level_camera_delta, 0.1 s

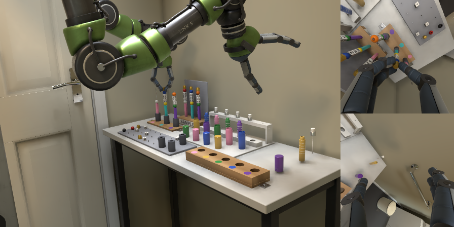R 267 116 927, 78 58 26, 61 -79 -5, 126, tips 0 -75 146, 12 74 147, -12 74 147. L -46 247 1493, 0 100 0, -99 0 13, 4, tips 0 11 146, 12 -12 147, -12 -7 147. Base. Camera 416, -2 24 97, 100 7 0

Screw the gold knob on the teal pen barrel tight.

R500500500i500500500m500500500 L501500503500564499497t500492497i500506498m500502498 B500500500
